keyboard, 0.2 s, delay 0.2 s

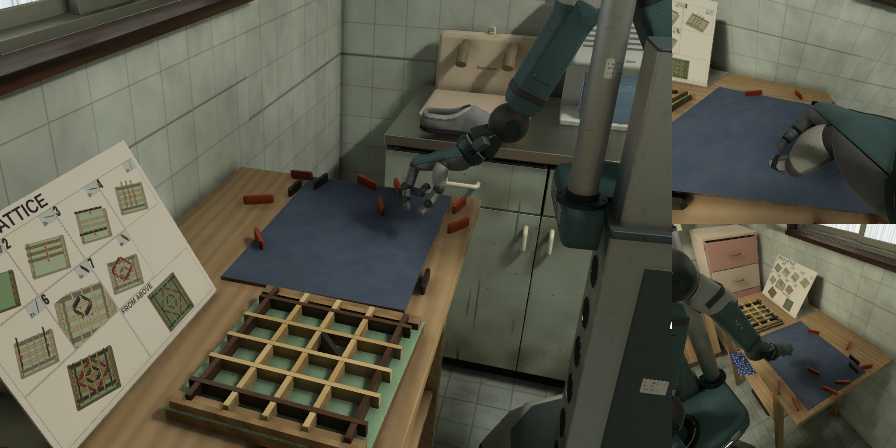R 161 578 1218, -33 87 -38, -82 -7 56, 6, tips 15 31 125, 16 62 125, 6 43 74. Base. Camera 662, 1 45 89, 100 -1 0

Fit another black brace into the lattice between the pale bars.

B 0 0 5.8
